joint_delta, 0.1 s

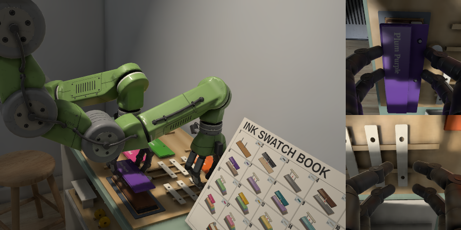R joints 1 6 40 63 126 140 125, 547 -205 791, 0 0 -100, 100 1 0, 25, tips 18 -21 147, 18 21 146, -18 20 146, -18 -20 147. L joints -45 -15 65 61 125 142 -10, 366 -91 809, 0 0 -100, 100 0 0, 52, tips 18 34 147, 18 -34 147, -18 -34 146, -18 34 146. Torso joints 650. Base. Camera -12 -978 1368, 46 80 -38, 88 -48 5

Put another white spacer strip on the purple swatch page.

R499508472503519471524501t500500500i500499500m500500500r500501499 L501503486505509488509485t500485497i500521495m500521495r500479495 B500500500
